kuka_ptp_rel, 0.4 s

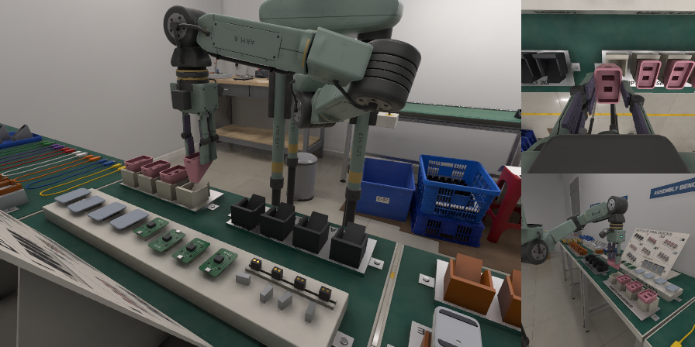R joints -31 106 68 120 65 100 99, 544 -203 104, 0 0 -100, -22 -98 0, 41. Torso joints 618. Base. Camera 1068 118 309, -87 -29 -39, -32 95 1

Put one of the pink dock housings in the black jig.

PTP_REL {A1 -18.62, A2 -0.21, A3 -1.93, A4 3.22, A5 -1.50, A6 0.21, A7 14.98}
GRIP(36.2)
